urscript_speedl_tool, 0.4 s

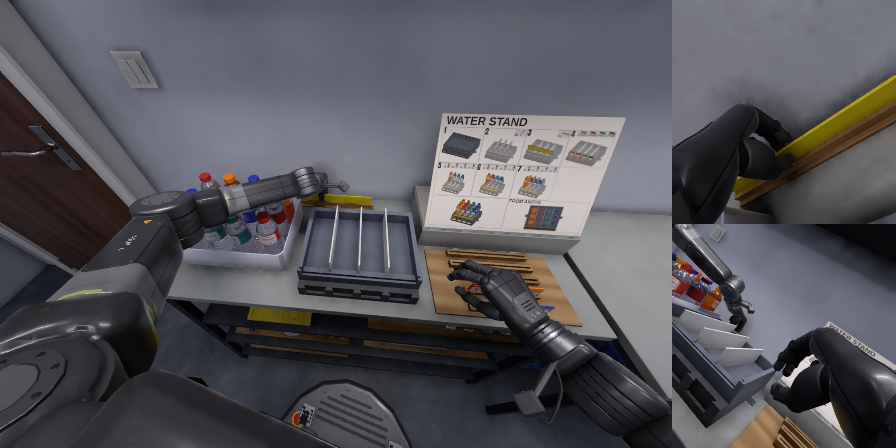R 243 433 225, -29 71 65, -29 -71 64, 16, tips 15 31 124, 24 62 125, 7 62 125, -10 41 66, -21 39 59. L -57 541 624, 2 98 21, -12 21 -97, 0, tips 15 -40 124, 23 -55 125, 6 -55 126, -10 -40 64, -21 -39 57. Base. Head 19 45. Camera 585, -1 74 67, 100 2 0

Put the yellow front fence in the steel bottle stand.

speedl(in_tool([0.000, 0.000, 0.000, 0.00, 0.00, 0.00]), a=5) # right
rq_move(214) # right
set_thumb([0.000, 0.000, 0.000]) # right
set_index([0.000, 0.000, 0.000]) # right
set_middle([0.000, 0.000, 0.000]) # right
set_ring([0.000, 0.000, 0.000]) # right
set_little([0.000, 0.000, 0.000]) # right
speedl(in_tool([-0.002, -0.011, -0.044, 0.00, 0.00, 0.00]), a=5) # left
rq_move(255) # left
set_thumb([0.000, 0.000, 0.000]) # left
set_index([0.000, 0.000, 0.000]) # left
set_middle([0.000, 0.000, 0.000]) # left
set_ring([0.000, 0.000, -0.010]) # left
set_little([0.001, 0.000, -0.006]) # left
set_base([0.000, 0.000, 0.000])
set_head([0.00, 0.00])
